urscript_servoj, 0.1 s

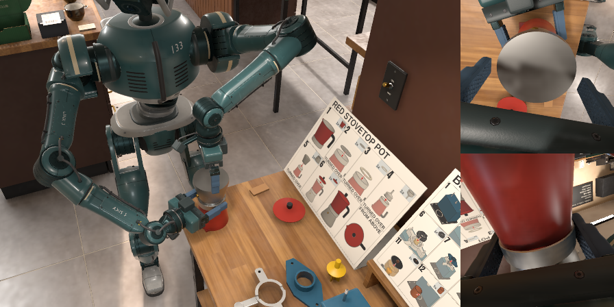R joints 72 20 -118 72 14 59 47, 390 67 89, -36 93 -5, -93 -36 0, 81. L joints 117 22 -119 111 -71 65 162, 391 62 187, 0 0 -100, -99 11 0, 110. Torso joints 412. Base. Camera 1219 -190 1035, -70 26 -67, 35 94 0
servoj([1.2490, 0.3553, -2.0609, 1.2641, 0.2507, 1.0220, 0.8179]) # right
rq_move(68) # right
servoj([2.0504, 0.3794, -2.0830, 1.9353, -1.2407, 1.1377, 2.8235]) # left
rq_move(0) # left
set_torso([0.412])
set_base([0.000, 0.000, 0.0000])

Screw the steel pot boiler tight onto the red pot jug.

servoj([1.2491, 0.3556, -2.0609, 1.2649, 0.2507, 1.0215, 0.8177]) # right
rq_move(91) # right
servoj([2.0170, 0.3678, -2.1083, 1.9359, -1.2824, 1.1031, 2.8420]) # left
set_base([0.000, 0.000, 0.0001])
